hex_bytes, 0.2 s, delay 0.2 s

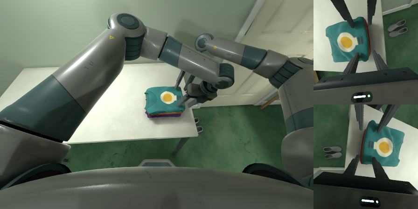R 144 534 457, -28 93 -24, -95 -30 -5, 51. L 151 534 340, -30 94 15, 95 29 5, 53. Base. Head 0 57. Camera 636, 0 84 54, 100 0 0

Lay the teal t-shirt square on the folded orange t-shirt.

81F83177681E80380B89581B7D47657BC7FF7F38A4800800800800800
